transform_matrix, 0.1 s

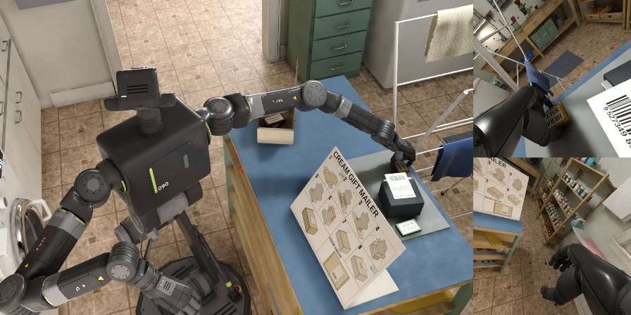R 396 -202 261, 6 9 -99, 86 49 10, 44, tips 15 18 124, 21 76 125, 4 76 126, -12 77 122, -27 79 109. L 365 803 22, 0 0 -100, -45 -89 0, 24, tips 15 -21 124, 15 -76 125, 6 -44 72, -10 -40 64, -21 -39 58. Base. Camera 944 -425 1412, -54 41 -73, 64 77 -4
right matrix: -0.499 0.864 0.061 0.396 0.865 0.494 0.085 -0.202 0.043 0.095 -0.995 0.261; gripper: 0.044; thumb: 0.015 0.018 0.124; index: 0.021 0.076 0.125; middle: 0.004 0.076 0.126; ring: -0.012 0.077 0.122; little: -0.027 0.079 0.109
left matrix: 0.894 -0.448 -0.003 0.365 -0.448 -0.894 -0.004 0.803 -0.001 0.005 -1.000 0.022; gripper: 0.024; thumb: 0.015 -0.021 0.124; index: 0.015 -0.076 0.125; middle: 0.006 -0.044 0.072; ring: -0.010 -0.040 0.064; little: -0.021 -0.039 0.058
base: 0.000 0.000 0.000

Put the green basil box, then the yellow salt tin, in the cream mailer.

right matrix: -0.499 0.864 0.061 0.396 0.865 0.494 0.086 -0.202 0.044 0.096 -0.994 0.261; thumb: 0.015 0.017 0.124
left matrix: 0.894 -0.448 -0.004 0.366 -0.448 -0.894 -0.001 0.803 -0.003 0.003 -1.000 0.024; gripper: 0.008; thumb: 0.017 -0.042 0.119; index: 0.018 -0.055 0.121; middle: 0.006 -0.044 0.069; ring: -0.010 -0.040 0.061; little: -0.021 -0.039 0.056
